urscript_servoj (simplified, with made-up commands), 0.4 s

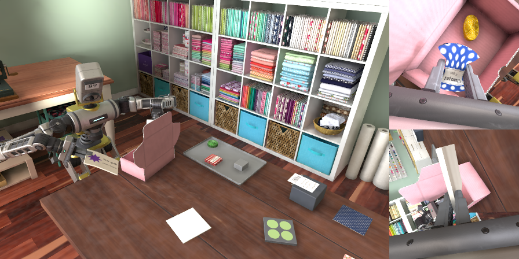R joints 52 86 -28 119 -56 53 -116, 423 -237 206, 51 73 -46, -26 -37 -89, 6. L joints 93 50 -70 108 -83 85 4, 457 141 128, 24 -35 -91, -83 -56 -1, 32. Torso joints 271. Base. Camera 1514 -717 962, -58 65 -49, 74 67 2
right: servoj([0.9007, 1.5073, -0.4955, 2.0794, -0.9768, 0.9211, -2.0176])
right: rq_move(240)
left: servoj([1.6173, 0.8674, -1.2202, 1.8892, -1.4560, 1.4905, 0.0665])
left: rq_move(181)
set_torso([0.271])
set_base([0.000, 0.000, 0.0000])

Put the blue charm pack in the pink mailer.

right: servoj([0.9008, 1.5070, -0.4954, 2.0794, -0.9759, 0.9206, -2.0182])
right: rq_move(255)
left: servoj([1.5527, 0.7799, -1.2733, 1.8600, -1.5089, 1.4582, 0.0300])
left: rq_move(182)
set_base([0.000, 0.000, -0.0002])
